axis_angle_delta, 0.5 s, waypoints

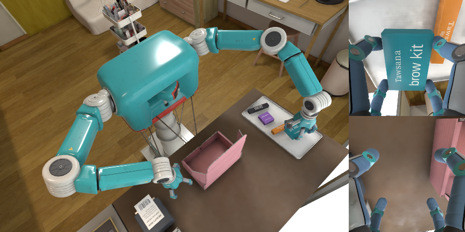R 421 -197 872, -1 15 -99, 72 68 10, 95, tips 0 -55 123, 54 0 123, 0 54 123, -54 0 123. L 584 391 822, 0 1 -100, -84 -55 0, 82, tips 0 49 124, 46 0 123, 0 -47 124, -47 0 123. Base. Camera 690 -262 1739, -51 25 -82, 61 78 -14

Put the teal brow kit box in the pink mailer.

right position: 0.0 0.0 0.1; gripper: 9.6; thumb: 0.0 0.0 0.0; index: 0.0 0.0 0.0; middle: 0.0 0.0 0.0; ring: 0.0 0.0 0.0
left position: -12.1 -8.6 3.9; rotation: -0.01 0.00 -1.00 34.4; gripper: 6.7; thumb: 0.0 -0.2 0.0; index: -0.5 0.0 0.0; middle: 0.0 0.5 0.0; ring: 0.6 0.0 0.0
base: 0.0 0.0 0.0
